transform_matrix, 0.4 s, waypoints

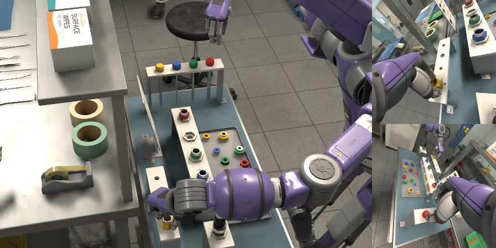R 375 -287 274, 0 0 -100, 56 83 0, 40, tips 15 19 125, 24 74 125, 6 74 125, -10 40 66. L 640 276 123, 0 0 -100, -51 86 0, 19, tips 15 -23 124, 15 -70 126, 6 -43 74, -10 -40 66. Base. Camera 773 1155 1268, -15 -72 -68, -98 19 1
right matrix: -0.826 0.563 0.000 0.375 0.563 0.826 -0.004 -0.287 -0.002 -0.003 -1.000 0.274; gripper: 0.040; thumb: 0.015 0.019 0.125; index: 0.024 0.074 0.125; middle: 0.006 0.074 0.125; ring: -0.010 0.040 0.066
left matrix: -0.862 -0.508 0.004 0.640 -0.508 0.862 0.001 0.276 -0.004 -0.001 -1.000 0.123; gripper: 0.019; thumb: 0.015 -0.023 0.124; index: 0.015 -0.070 0.126; middle: 0.006 -0.043 0.074; ring: -0.010 -0.040 0.066
base: 0.000 0.000 0.000

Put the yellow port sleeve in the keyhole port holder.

right gripper: 0.039; thumb: 0.015 0.020 0.125
left matrix: -0.862 -0.508 0.004 0.639 -0.508 0.862 0.001 0.276 -0.004 -0.001 -1.000 0.123; gripper: 0.000; thumb: 0.015 -0.029 0.124; index: 0.015 -0.061 0.125; middle: 0.006 -0.044 0.074; ring: -0.010 -0.040 0.065
